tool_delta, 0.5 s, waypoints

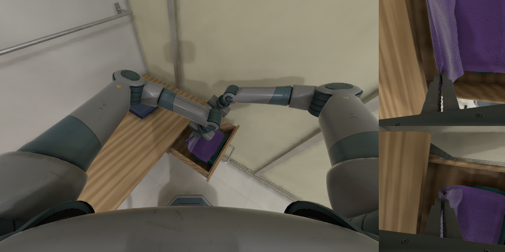R 122 653 541, -33 92 22, 76 40 -51, 6. L 13 654 381, -32 92 22, 76 39 -52, 5. Base. Head 0 54. Camera 1482, 0 82 58, 100 0 0

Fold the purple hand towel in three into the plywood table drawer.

R500526489520499499499 L500528489521499498495 B500500500 E500500
